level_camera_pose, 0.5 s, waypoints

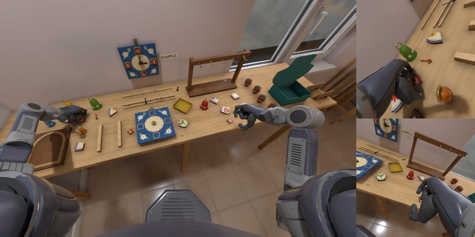R 266 497 330, -34 94 -1, -18 -6 98, 19, tips 17 23 107, 17 71 107, 6 43 74, -9 40 66, -21 39 59. L -553 630 428, 0 100 0, -29 0 -96, 12, tips 18 -28 107, 18 -64 108, 6 -44 65, -10 -41 58, -21 -40 53. Base. Head 0 55. Camera 1488, 0 82 57, 100 0 0
R567624332466594499482494598019t500500500i500500500m500500500r500500500l500500500 L362658357500600500471500404012t500500500i500500500m500500500r500500500l500500500 B500500500 E500500

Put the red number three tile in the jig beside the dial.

L374652357500600500477500403000t500497498i501505498r500498499l500499499
